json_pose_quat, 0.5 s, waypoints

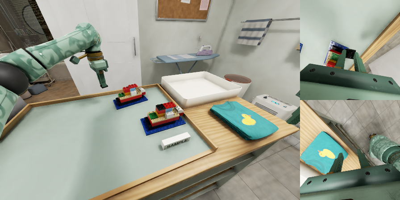R 557 -318 137, 0 -1 -100, -99 -16 0, 42. L 590 429 138, 0 0 -100, 49 87 0, 25. Base. Head 20 35. Camera 224 31 368, 77 28 -57, 34 -94 0
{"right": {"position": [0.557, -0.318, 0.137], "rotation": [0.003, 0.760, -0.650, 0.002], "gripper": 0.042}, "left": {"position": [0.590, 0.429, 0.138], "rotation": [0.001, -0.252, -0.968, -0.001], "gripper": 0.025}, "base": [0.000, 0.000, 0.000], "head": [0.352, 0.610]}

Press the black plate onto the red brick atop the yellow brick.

{"right": {"rotation": [0.001, 0.761, -0.649, 0.001]}, "left": {"position": [0.638, 0.331, 0.145], "rotation": [-0.002, -0.349, -0.937, 0.003], "gripper": 0.000}, "base": [0.000, 0.000, -0.001]}
